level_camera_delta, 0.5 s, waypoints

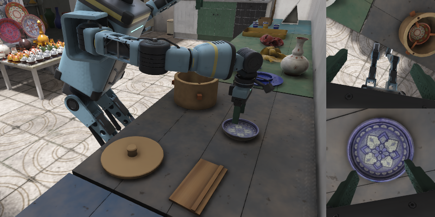R 274 444 757, -1 100 -1, -49 -1 -87, 80. L 172 111 1228, 0 100 0, -23 0 -97, 110. Base. Camera 514, -1 48 88, 100 1 0

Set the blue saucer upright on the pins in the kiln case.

R504514496501501499500 L500500500500500500500 B500500500
